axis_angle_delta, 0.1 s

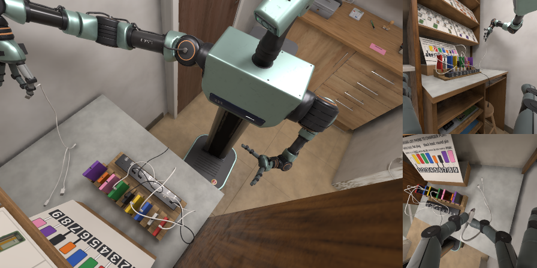R 470 -606 1296, 42 32 -85, 19 -95 -26, 48, tips 0 -10 144, 12 104 128, -12 6 143. L 166 169 947, 56 -80 20, -81 -58 -5, 126, tips 0 96 132, 12 -103 128, -12 -103 128. Base. Camera 572 8 1848, -43 -11 -90, -48 87 12

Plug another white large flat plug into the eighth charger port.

right position: -1.2 1.1 4.6; rotation: 0.69 -0.34 -0.63 4.8; gripper: 3.3; thumb: 0.0 1.2 -0.6; index: 0.0 0.0 0.0; middle: 0.0 -1.3 -0.7
left position: -0.1 0.0 0.0; rotation: -0.73 -0.68 -0.06 0.1; thumb: 0.0 0.0 0.0; index: 0.0 0.0 0.0; middle: 0.0 0.0 0.0
base: 0.0 0.0 0.0
